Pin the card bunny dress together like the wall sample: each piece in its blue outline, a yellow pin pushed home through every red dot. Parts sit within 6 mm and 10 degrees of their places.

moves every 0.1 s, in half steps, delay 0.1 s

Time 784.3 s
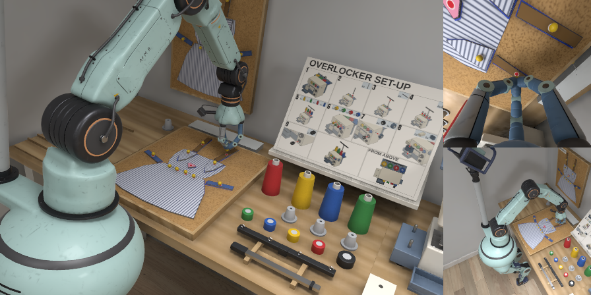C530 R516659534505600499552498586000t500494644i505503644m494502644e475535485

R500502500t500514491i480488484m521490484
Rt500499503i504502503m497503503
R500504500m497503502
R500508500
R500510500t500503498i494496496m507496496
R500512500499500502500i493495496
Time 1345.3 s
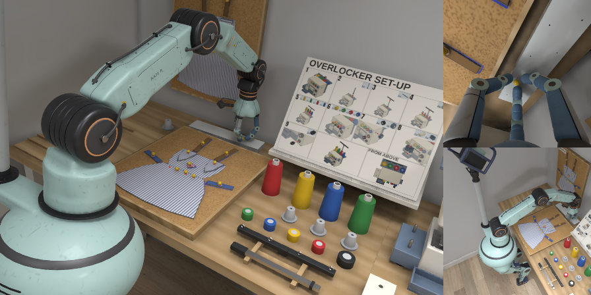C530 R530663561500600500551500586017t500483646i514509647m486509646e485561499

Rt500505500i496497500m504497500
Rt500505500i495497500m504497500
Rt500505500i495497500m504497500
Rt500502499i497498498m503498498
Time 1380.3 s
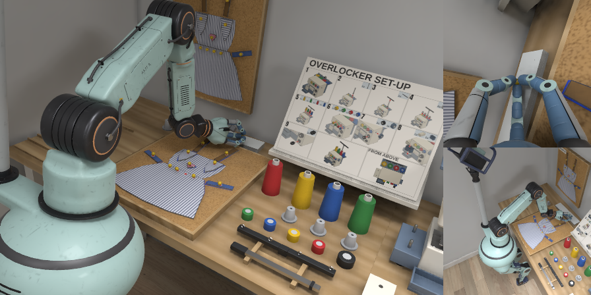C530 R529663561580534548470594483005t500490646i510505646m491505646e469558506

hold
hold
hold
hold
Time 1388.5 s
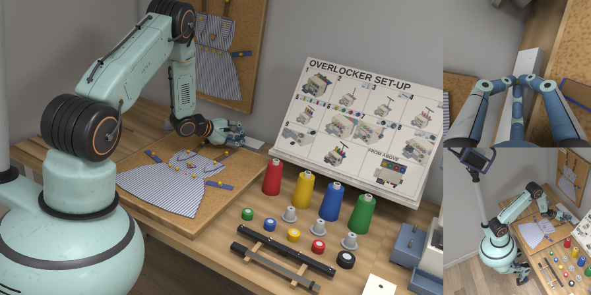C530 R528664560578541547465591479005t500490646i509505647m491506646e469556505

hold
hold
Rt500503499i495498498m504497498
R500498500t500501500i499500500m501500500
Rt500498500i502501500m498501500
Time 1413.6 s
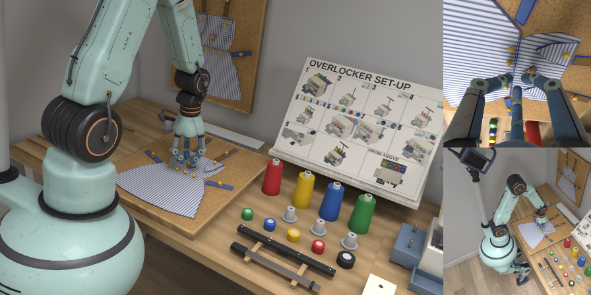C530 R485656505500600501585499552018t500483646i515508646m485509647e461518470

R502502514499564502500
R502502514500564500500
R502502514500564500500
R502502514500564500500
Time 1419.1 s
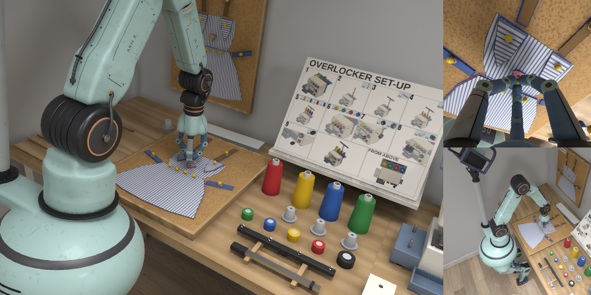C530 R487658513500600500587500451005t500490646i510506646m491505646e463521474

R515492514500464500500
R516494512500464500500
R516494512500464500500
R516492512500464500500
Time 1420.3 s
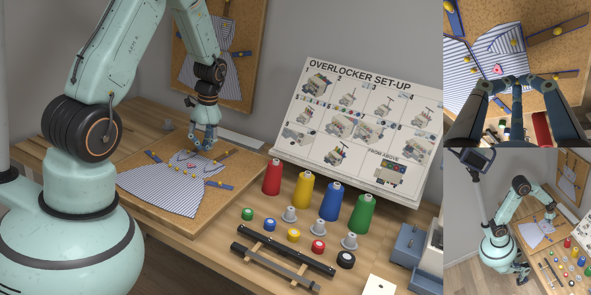C530 R497653521500600500595500531005t500490646i510506646m491505646e466523476

R516492512500464500500
R514492511500464500500
R516492512501466498500
R516494512501464498500
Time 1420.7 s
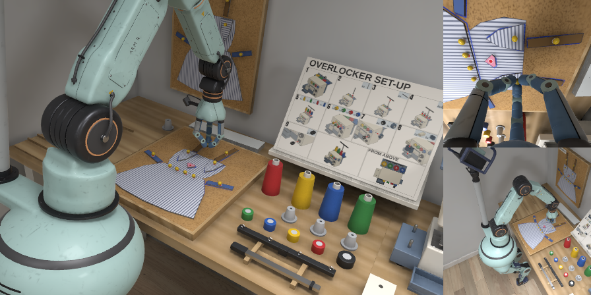C530 R501651523500600500583500555005t500490646i510506646m491505646e467523476

R516492512500464500500
R514492511500464500500
R513494513500464500500
R513494513500464500500
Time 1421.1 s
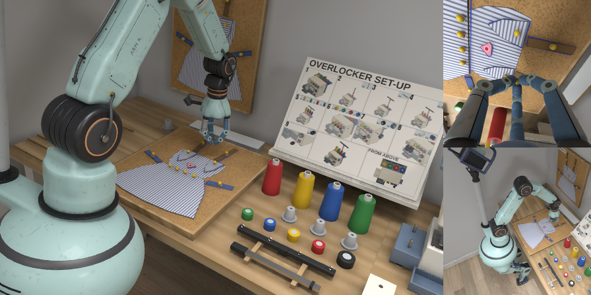C530 R504650526500600500565500576005t500490646i510506646m491505646e468524477

R513494513501464498500
R513496510502464497500
R510496510502464497500
R508496509502466494500
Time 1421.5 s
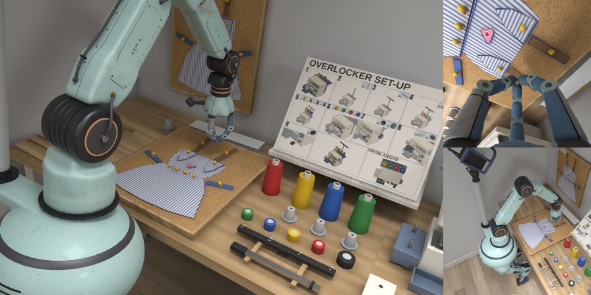C530 R507649528502600502542498591005t500490646i510506646m491505646e469525477

R507498508502466494500
R504500508503464492500
R505500509502464491500
R505498509502466491500
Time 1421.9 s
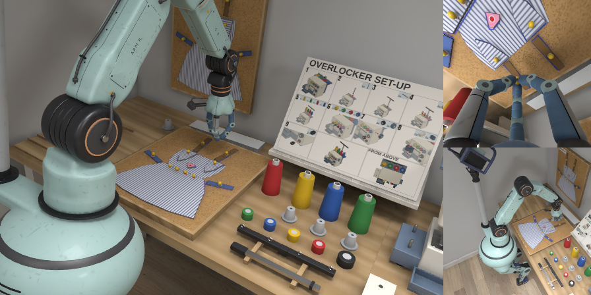C530 R508648530507600504516495599005t500490646i510506646m491505646e468525477

R504500508502466491500
R505500506502466491500
R505500506500466490500
R505500506500464490500
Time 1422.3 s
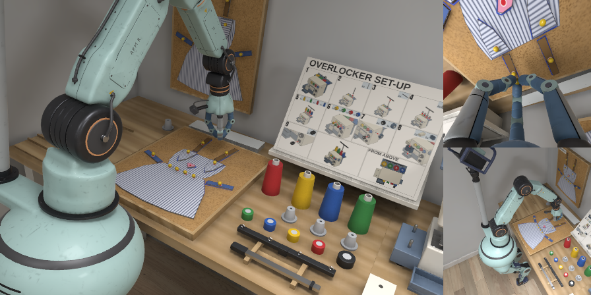C530 R509648532512599507489494599005t500490646i510506646m491505646e467524477

R504500508500466490500
R504498508499466492500
R504498508497466490500
R505500506499466489500
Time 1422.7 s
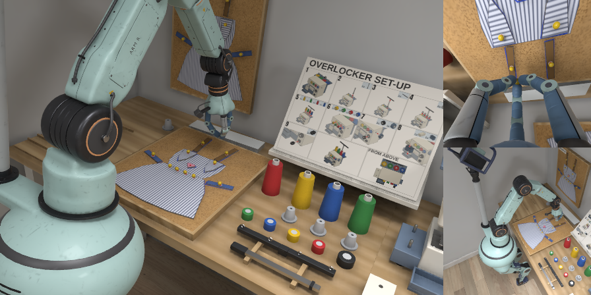C530 R510648534517598510463496593005t500490646i510506646m491505646e466524477

R505500506499466489500
R505500506497466488500
R505500509497466488500t500506496m508497495
R505500509496466489500
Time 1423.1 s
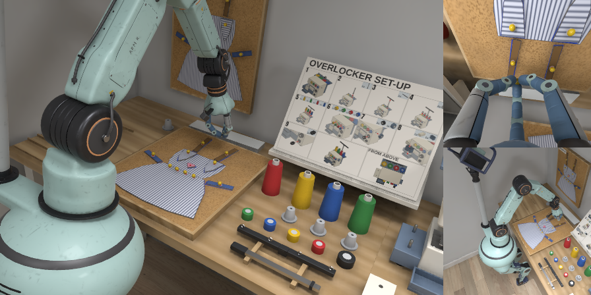C530 R511648536522597514441502581005t500490646i510506646m491505646e465524477

R504500508496466489500
R504500508497466488500
R505498506495466486500
R505498506494468488500
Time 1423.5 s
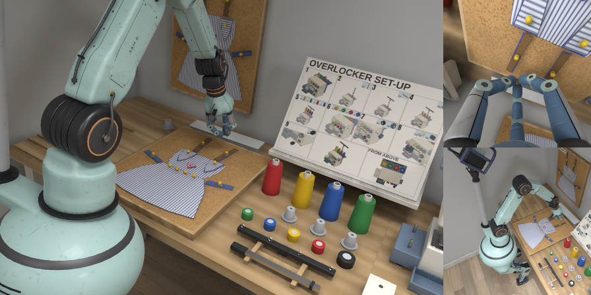C530 R513648538527595517423511562005t500490645i510506646m491506646e465523478

R504500508494468488500
R504500508494466485500
R507500508494466485500
R507500508493468487500
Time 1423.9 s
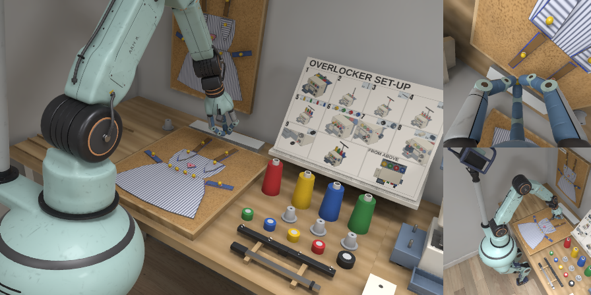C530 R514647540532593520411522540005t500490645i510506646m491506646e464524478

R505500506493470487500
R504500508491468485500
R504498508491468485500
R505500509491468485500
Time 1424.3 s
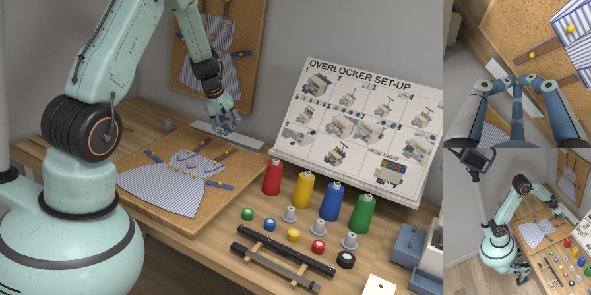C530 R515647541537590522407534516005t500490645i510506646m491506646e464524479

R505500509492468484500
R505502509493470482500t501506498i491496496m508495496
R507502510493472480500
R510506513494474478500
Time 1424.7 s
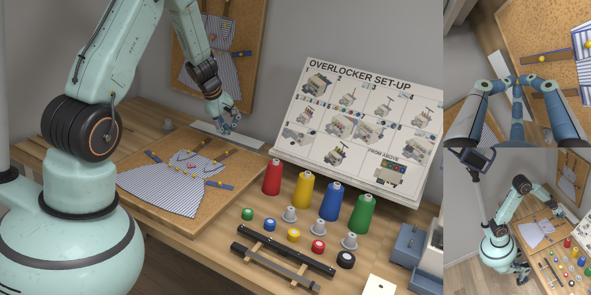C530 R516648543543586526412546493005t500490646i510506646m491506646e464525480

R512508517497474475500
R514512518498478473500
R513516523500482470500
R515518527504484465500
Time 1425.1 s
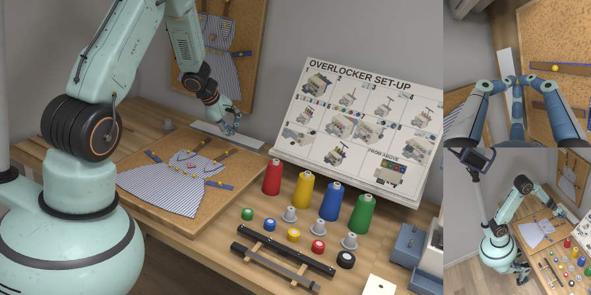C530 R519650547555577532425562478005t500490646i509506646m491506646e464529485

R516520528507486465500
R515522529508490466500
R516524528511492466500
R516526528512492464500
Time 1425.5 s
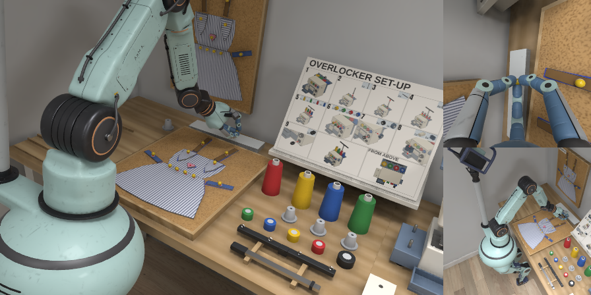C530 R523655554569559541445581477005t500490646i509506646m491506646e466539494

R515524529510494465500
R515524527508496466500
R511514516506498479500
R504506505503498492500
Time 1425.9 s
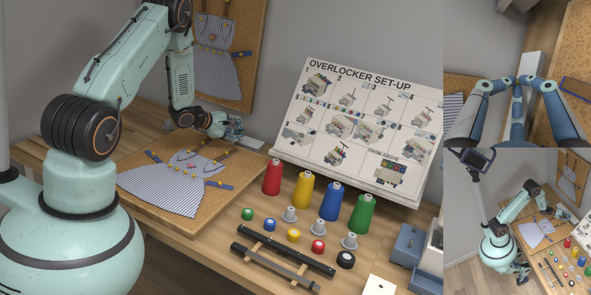C530 R527659559579540547465592481005t500490646i509506646m491506646e468551503

hold
hold
R504510505502500494500
R505518509503500490500
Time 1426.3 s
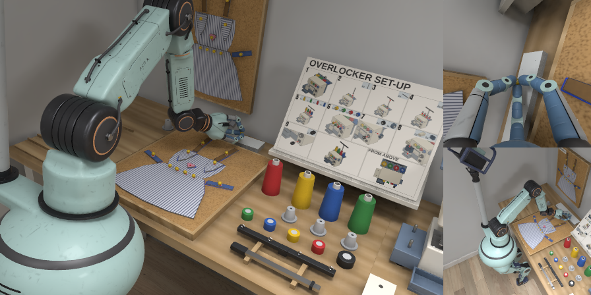C530 R527659560579537548467593482005t500490646i509506646m491506646e468553504

R505514506502500491500
hold
hold
hold
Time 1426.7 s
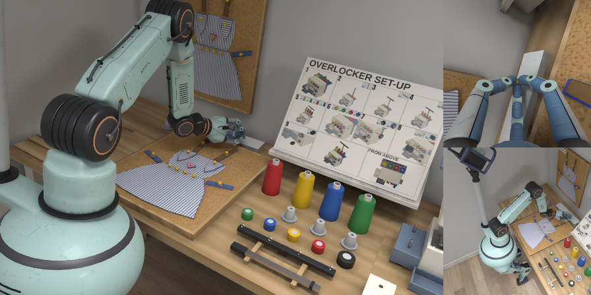C530 R528661561581534548471594483005t500490646i509506646m491506646e468557506

hold
R500502500
R501504498
hold
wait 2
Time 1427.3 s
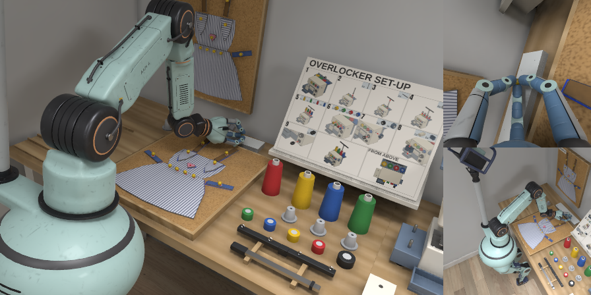C530 R528662560581534548471594483005t500490646i509506646m491506646e469557506

hold
R500502500
hold
R500502500
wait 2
R500502500
hold
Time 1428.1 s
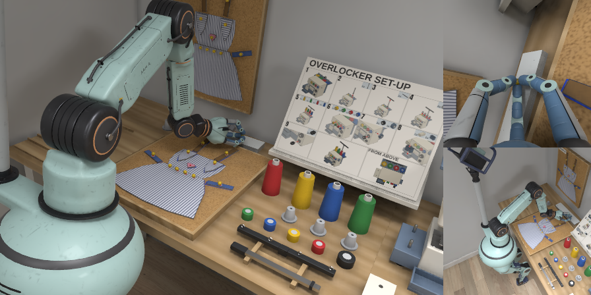C530 R528662560581534548471594483005t500490646i509506646m491506646e469558506

hold
Ri491495495m508496496
R500502500
hold
R500500500
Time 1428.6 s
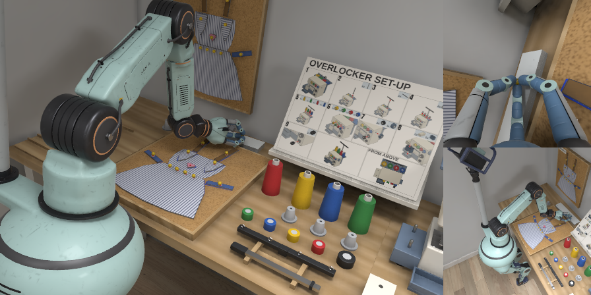C530 R528662560581534548471594483005t500490646i509506646m491506646e469558506

hold
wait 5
R498502499
hold
hold
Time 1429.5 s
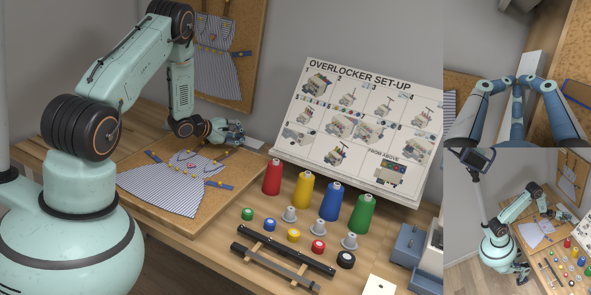C530 R528662560581534548471594483005t500490646i509506646m491505646e469558506

hold
hold
hold
R501500498
hold
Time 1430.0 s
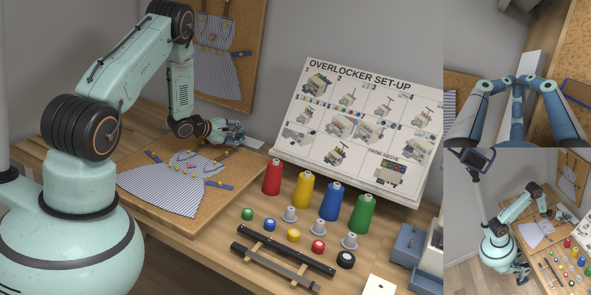C530 R528662560581534548471594483005t500490646i509506646m491505646e469558506

hold
hold
hold
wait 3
R503500500
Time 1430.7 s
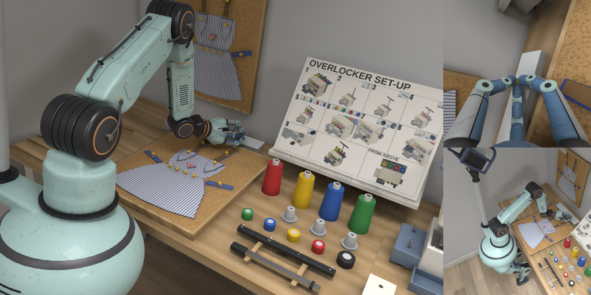C530 R528662560581534548471594483005t500490646i509506646m491505646e469558506

hold
R502502501
hold
hold
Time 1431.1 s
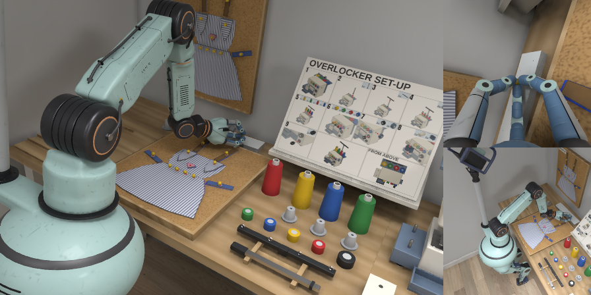C530 R528662560581534548471594483005t500490646i509506646m491505646e469558506

hold
hold
R502500501
hold
hold
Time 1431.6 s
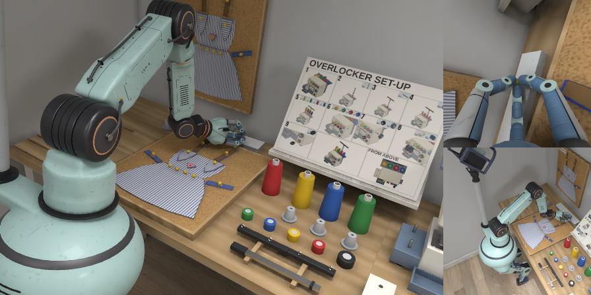C530 R528662560581534548471594483005t500490646i509506646m491505646e469558506

hold
hold
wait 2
R500500503
hold
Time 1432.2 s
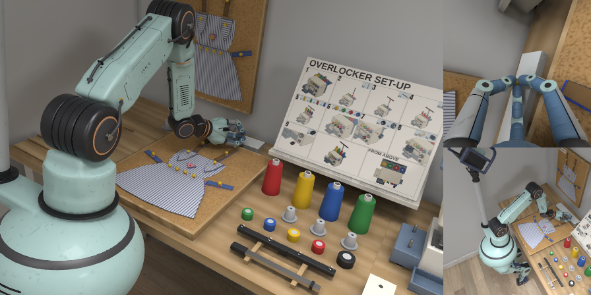C530 R528662560581534548471594483005t500490646i509506646m491505646e469558506

R499502502
hold
hold
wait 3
Rm508497497
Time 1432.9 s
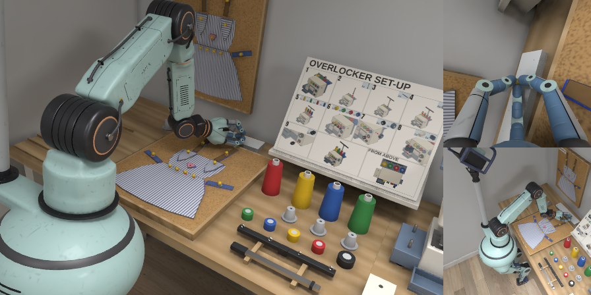C530 R528662561581534548471594483005t500490646i509506646m491506646e469558506

hold
R500502500
hold
R500502500
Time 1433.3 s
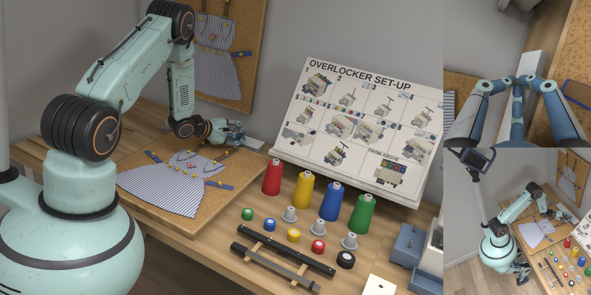C530 R528663561581534548471594483005t500490646i509506646m491506647e469558506

R500502500
hold
hold
hold
R500502500499500502500
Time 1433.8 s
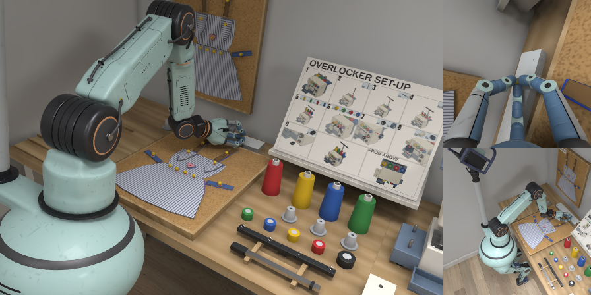C530 R528663561581534548471594483005t500490646i509506646m491506647e469558506

hold
R500502500499500502500
R500502500498500503500
R500502500496500505500
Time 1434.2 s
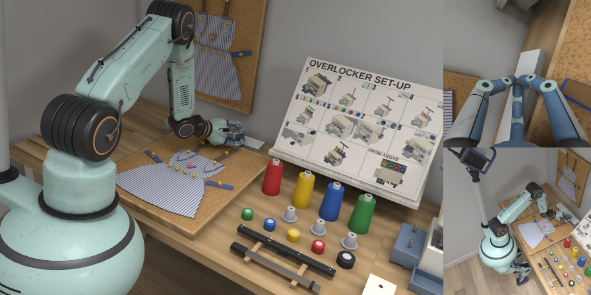C530 R528664561580536548469593482005t500490646i509506646m491506647e469558506

R500502500496500505500
R500502500497500508500
R500502500497500508500
Ri491496495m508496495
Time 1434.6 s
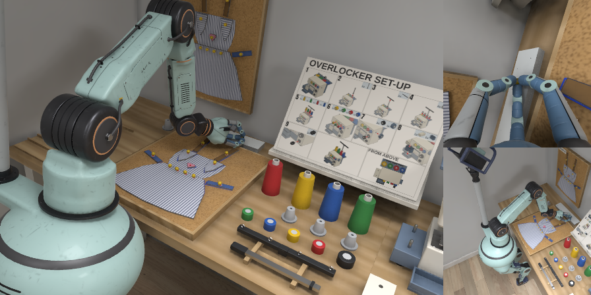C530 R528664561578541547465591479005t500490646i509506646m491506647e469556505

hold
hold
R502500501t500501500i498498499m501499500
R502498501t500497501i503501501m496502502
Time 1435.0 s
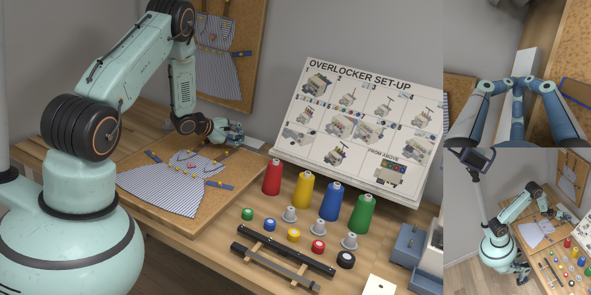C530 R528664560578541547464591479000t500494644i506504644m494504645e469556505

Rt500489502i509504502m490505502
hold
R494494495t500492501i507503501
R485484491
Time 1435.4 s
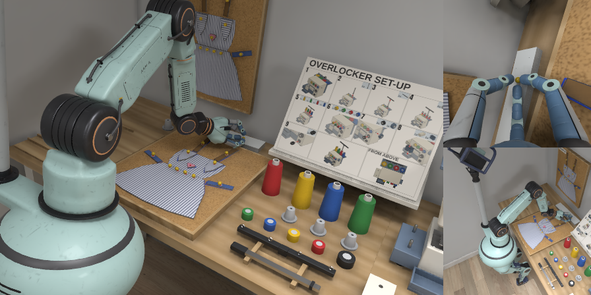C530 R528663560578541547464591479016t500483646i513508646m486508646e469555505

R481468488
R483454489t500501500m500499500
R486446492502502507500t500501500
R488450493507506513500m501500500
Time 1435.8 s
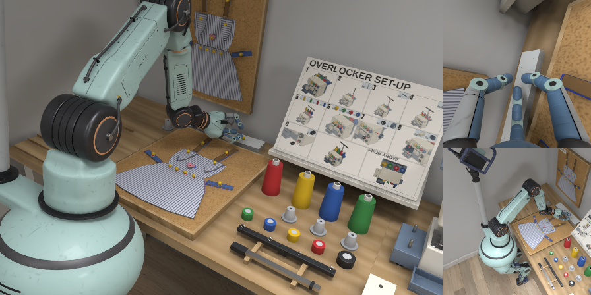C530 R524654558577543547462590480018t500483646i515509646m485508647e465546500

R495468496513512520500
R502490501516516525500
R505500504518516526500
R505502504518516526500
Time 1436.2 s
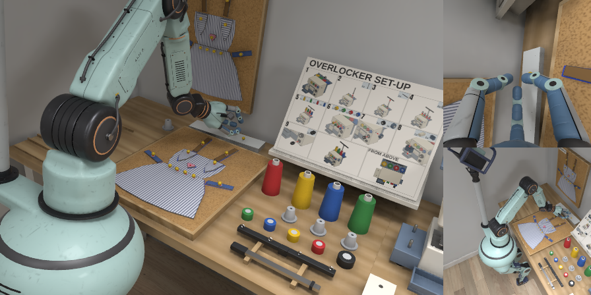C530 R523651558574550544446584495018t500483646i515509646m486509647e464540496

R503502502518518526500
R504502501516520528500
R503502502515518527500
R503502502516518525500
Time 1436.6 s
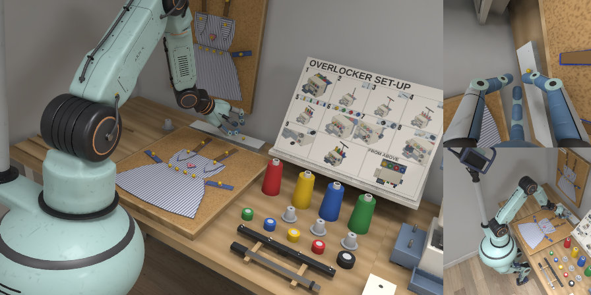C530 R524651558569560541431571513018t500483646i515509646m486509647e465538494

R504502501516520525500
R504502501513522525500
R503502502513522525500
R503502502513522525500
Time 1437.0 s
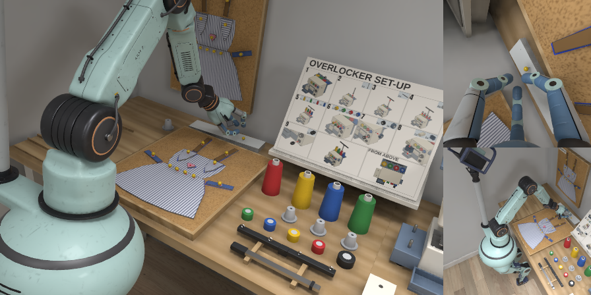C530 R525652558563568538422554532018t500483646i515509646m486509647e466536492

R506502502512524524500
R506502502512524524500
R503502502512524524500
R504502501510524523500
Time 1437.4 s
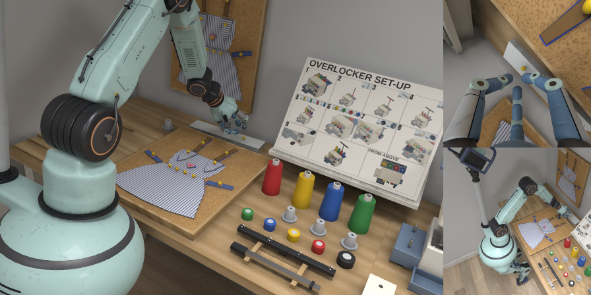C530 R525653559556576533422536550018t500483646i515509646m486509647e467536491

R504502501510526523500
R503504502510526523500
R503504502509526522500
R503502502509528522500
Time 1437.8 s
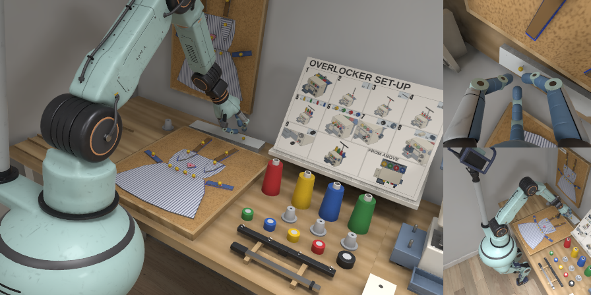C530 R526654559549582529429519567018t500483646i515509646m486509647e469536491

R504502501509528522500
R504504501509528522500
R504504501507528520500
R503504502507530520500
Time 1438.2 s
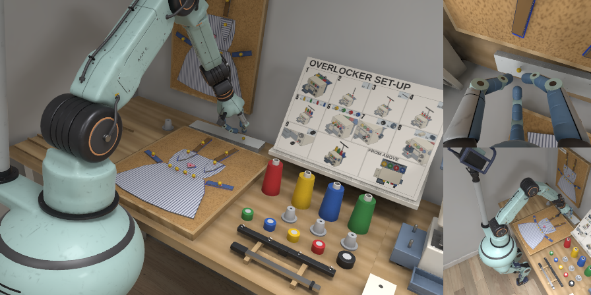C530 R527654559541588524443504582018t500483646i515509646m486509647e471537491

R503502502505530519500
R503502502505530519500
R503504502504530521500
R504504501503532520500
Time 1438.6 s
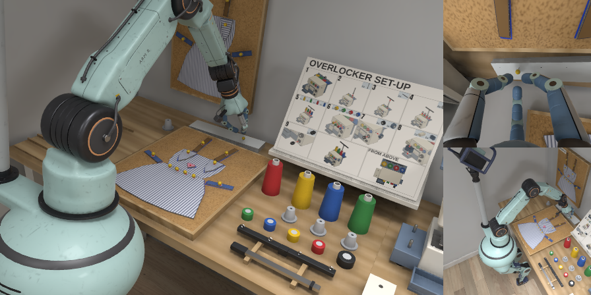C530 R528655560533592519463494593018t500483646i515509646m486509647e473540492

R503502502502532517500
R503502502502530517500
R503504502501530518500
R505502504501532518500
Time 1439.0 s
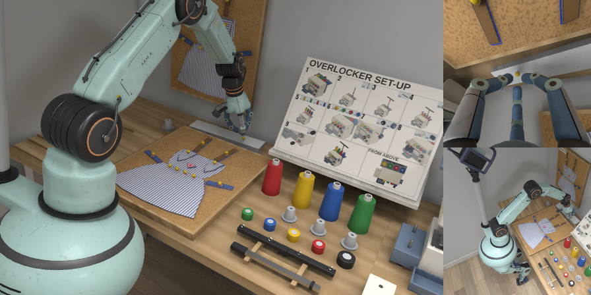C530 R528656560524596514487489599018t500483646i515509646m486509647e476543493

R505502504501532516500
R506504502499532514500
R506504502498532516500
R504504501498532516500
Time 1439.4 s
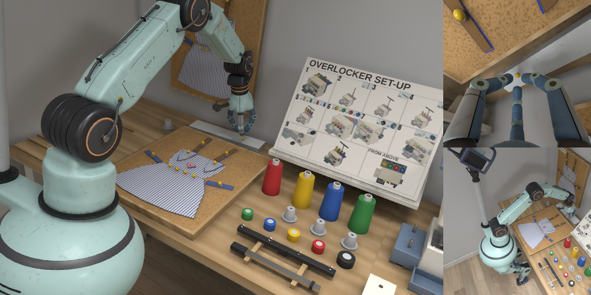C530 R529656560515599508513490599018t500483646i515509646m486509647e479548494

R503502502496532515500
R503502502495532514500
R506502502496532512500
R506504502496532512500
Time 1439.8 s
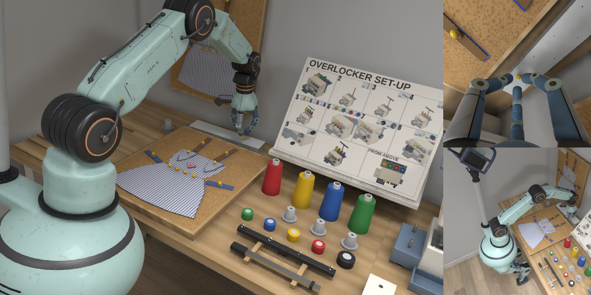C530 R530657561506600503537495593018t500483646i515509646m486509647e482553496

R503504502494528511500
R503502502497520508500
R502502501499510504500
R500500500
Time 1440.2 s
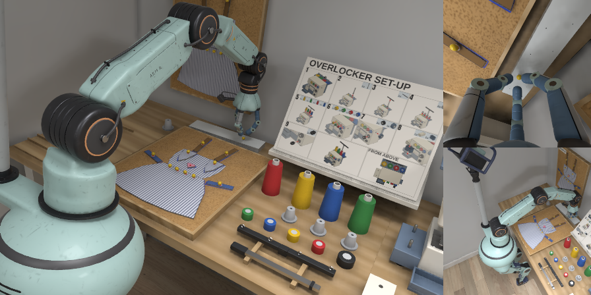C530 R530658561500600500551500586018t500483646i515509646m486509647e484557497

hold
hold
hold
R502512501
R504524505500502500500
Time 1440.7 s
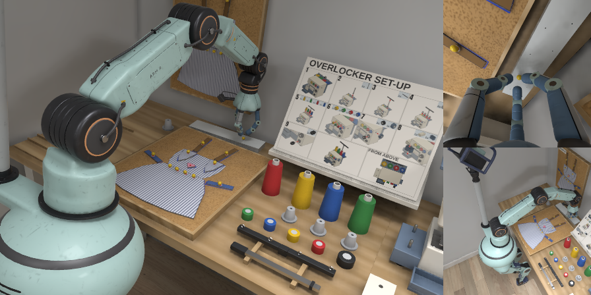C530 R530658561500600500551500586018t500483646i515509646m486509647e484558498

R504528505
R504526505
R503516502
R500506500
